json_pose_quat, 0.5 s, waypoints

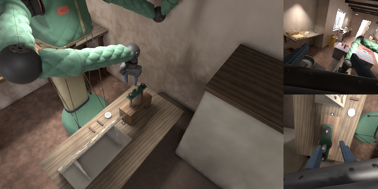R 636 -17 323, 5 -5 -100, -94 -35 -3, 46. L 702 408 856, 41 -91 -7, -91 -42 -1, 110. Camera 1095 -593 1084, -35 54 -76, 79 60 6
{"right": {"position": [0.636, -0.017, 0.323], "rotation": [0.007, 0.821, -0.570, 0.038], "gripper": 0.046}, "left": {"position": [0.702, 0.408, 0.856], "rotation": [0.367, 0.614, -0.397, 0.575], "gripper": 0.110}}

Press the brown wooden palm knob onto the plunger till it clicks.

{"right": {"position": [0.588, 0.045, 0.324], "rotation": [0.029, 0.885, -0.446, 0.131], "gripper": 0.059}, "left": {"position": [0.702, 0.408, 0.855], "rotation": [0.367, 0.614, -0.398, 0.575]}}
